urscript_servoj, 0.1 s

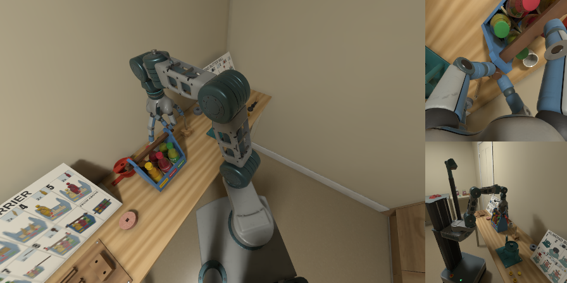R joints -3 -40 11 88 1 81 -3, 498 266 259, 0 0 -100, 70 72 0, 11, tips 0 -15 157, 98 0 156, 0 16 157, -97 0 156. Torso joints 574. Base. Camera 13 149 732, 59 -11 -80, -19 -98 0
servoj([-0.0567, -0.7058, 0.1934, 1.5354, 0.0217, 1.4114, -0.0593])
rq_move(237)
set_thumb([0.000, -0.015, 0.157])
set_index([0.098, 0.000, 0.156])
set_middle([0.000, 0.016, 0.157])
set_ring([-0.097, 0.000, 0.156])
set_torso([0.574])
set_base([0.000, 0.000, 0.0000])

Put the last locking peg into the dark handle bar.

servoj([-0.0566, -0.7054, 0.1931, 1.5355, 0.0202, 1.4117, -0.0584])
rq_move(255)
set_thumb([0.000, -0.009, 0.154])
set_middle([0.000, 0.007, 0.153])
set_base([0.000, 0.000, 0.0003])
